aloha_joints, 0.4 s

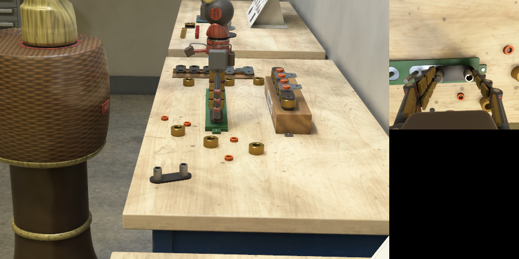R joints 0 21 38 96 1 25 -13, 543 -2 50, 0 0 -100, 21 -98 0, 81. Torso joints 328. Base. Camera 891 -1743 623, -22 92 -34, 97 23 1
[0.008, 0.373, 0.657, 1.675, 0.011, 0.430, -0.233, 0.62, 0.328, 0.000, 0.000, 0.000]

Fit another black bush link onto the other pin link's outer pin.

[0.008, 0.386, 0.664, 1.668, 0.011, 0.416, -0.234, 0.55, 0.328, 0.000, 0.000, 0.000]
